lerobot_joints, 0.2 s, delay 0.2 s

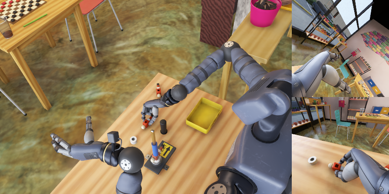R joints 82 45 -99 115 37 -46 107, 540 -46 22, 4 55 -83, 100 -5 1, 10, tips 15 28 124, 15 60 125, 7 45 62, -10 42 56, -22 42 51. L joints 52 47 -11 132 20 -88 127, 556 298 402, 90 -44 -4, -44 -90 2, 96, tips 15 12 123, 21 -106 124, 4 -106 125, -13 -107 122, -28 -104 102. Torso joints 514. Camera 53 530 1082, 41 -50 -76, -84 -54 -10
{"right_j1.pos": 82.0, "right_j2.pos": 44.8, "right_j3.pos": -99.0, "right_j4.pos": 115.2, "right_j5.pos": 37.1, "right_j6.pos": -45.8, "right_j7.pos": 106.8, "right_grip.pos": 10, "right_thumb_x.pos": 15.4, "right_thumb_y.pos": 28.1, "right_thumb_z.pos": 124.0, "right_index_x.pos": 15.5, "right_index_y.pos": 60.5, "right_index_z.pos": 125.3, "right_middle_x.pos": 6.9, "right_middle_y.pos": 45.3, "right_middle_z.pos": 62.2, "right_ring_x.pos": -9.9, "right_ring_y.pos": 42.1, "right_ring_z.pos": 56.2, "right_little_x.pos": -21.9, "right_little_y.pos": 42.1, "right_little_z.pos": 50.9, "left_j1.pos": 52.1, "left_j2.pos": 46.7, "left_j3.pos": -11.3, "left_j4.pos": 131.6, "left_j5.pos": 19.7, "left_j6.pos": -88.4, "left_j7.pos": 126.6, "left_grip.pos": 100, "left_thumb_x.pos": 15.0, "left_thumb_y.pos": 12.0, "left_thumb_z.pos": 123.1, "left_index_x.pos": 21.1, "left_index_y.pos": -105.6, "left_index_z.pos": 124.2, "left_middle_x.pos": 3.9, "left_middle_y.pos": -106.2, "left_middle_z.pos": 125.3, "left_ring_x.pos": -12.6, "left_ring_y.pos": -106.9, "left_ring_z.pos": 121.5, "left_little_x.pos": -28.1, "left_little_y.pos": -104.4, "left_little_z.pos": 102.2, "t1.pos": 513.6}

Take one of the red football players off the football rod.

{"right_j1.pos": 82.1, "right_j2.pos": 44.7, "right_j3.pos": -99.0, "right_j4.pos": 115.2, "right_j5.pos": 37.2, "right_j6.pos": -45.9, "right_j7.pos": 106.7, "right_grip.pos": 11, "right_thumb_x.pos": 15.6, "right_thumb_y.pos": 26.4, "right_thumb_z.pos": 124.0, "right_index_x.pos": 15.5, "right_index_y.pos": 62.2, "right_index_z.pos": 125.2, "right_middle_x.pos": 6.9, "right_middle_y.pos": 45.4, "right_middle_z.pos": 62.1, "right_ring_x.pos": -9.9, "right_ring_y.pos": 42.2, "right_ring_z.pos": 56.2, "right_little_x.pos": -21.5, "right_little_y.pos": 41.9, "right_little_z.pos": 51.1, "left_j1.pos": 52.1, "left_j2.pos": 46.7, "left_j3.pos": -11.3, "left_j4.pos": 131.5, "left_j5.pos": 19.7, "left_j6.pos": -88.4, "left_j7.pos": 126.6, "left_grip.pos": 100, "left_thumb_x.pos": 15.0, "left_thumb_y.pos": 11.9, "left_thumb_z.pos": 123.1, "left_index_x.pos": 21.1, "left_index_y.pos": -105.6, "left_index_z.pos": 124.2, "left_middle_x.pos": 3.9, "left_middle_y.pos": -106.2, "left_middle_z.pos": 125.3, "left_ring_x.pos": -12.6, "left_ring_y.pos": -106.9, "left_ring_z.pos": 121.5, "left_little_x.pos": -28.2, "left_little_y.pos": -104.4, "left_little_z.pos": 102.2, "t1.pos": 513.4}
